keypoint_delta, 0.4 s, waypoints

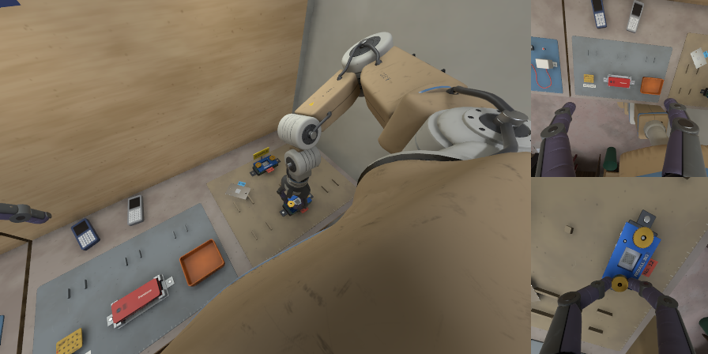R 90 560 284, 0 100 0, 83 0 -56, 18, tips 0 -17 146, 0 18 146. L -376 234 48, 0 100 0, 74 0 67, 126, tips 0 75 146, 0 -74 147. Base. Head -42 54. Camera 606, 0 82 58, 100 0 0

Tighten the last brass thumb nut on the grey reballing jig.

R500499500532501502469501497t500508497i500489496 L500500500 B500500500 E501500
